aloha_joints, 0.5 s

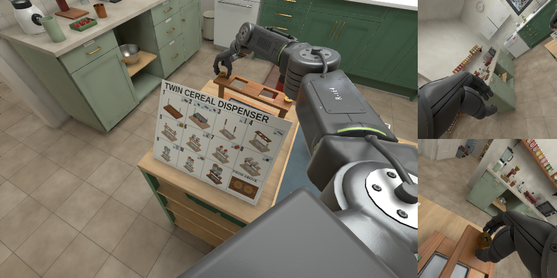R joints 83 46 -93 35 115 -49 -36, 671 -461 181, 0 0 -100, 96 26 0, 36, tips 12 15 104, 20 63 105, 5 63 106, -8 34 55, -18 33 50. L joints 116 73 -94 96 102 -51 -9, 572 330 455, 36 -11 -93, -79 50 -36, 16, tips 13 -25 105, 20 -53 105, 5 -54 106, -8 -34 55, -18 -33 50. Torso joints 853. Base. Head -33 52. Camera 118 -40 636, 52 -33 -79, -54 -84 0
[2.018, 1.277, -1.633, 1.682, 1.787, -0.896, -0.153, 0.20, 0.013, -0.025, 0.105, 0.020, -0.053, 0.105, 0.005, -0.054, 0.106, -0.008, -0.034, 0.055, -0.018, -0.033, 0.050, 1.441, 0.811, -1.617, 0.613, 2.003, -0.854, -0.631, 0.44, 0.012, 0.015, 0.104, 0.020, 0.063, 0.105, 0.005, 0.063, 0.106, -0.008, 0.034, 0.055, -0.018, 0.033, 0.050, 0.853, 0.000, 0.000, 0.000, -0.567, 0.908]

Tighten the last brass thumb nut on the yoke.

[2.019, 1.278, -1.633, 1.683, 1.787, -0.897, -0.152, 0.21, 0.013, -0.024, 0.105, 0.020, -0.053, 0.105, 0.005, -0.053, 0.106, -0.008, -0.034, 0.055, -0.018, -0.033, 0.050, 1.441, 0.813, -1.618, 0.617, 2.002, -0.853, -0.629, 0.14, 0.013, 0.023, 0.104, 0.020, 0.059, 0.105, 0.005, 0.058, 0.106, -0.008, 0.034, 0.055, -0.018, 0.033, 0.049, 0.853, 0.000, 0.000, 0.000, -0.567, 0.907]
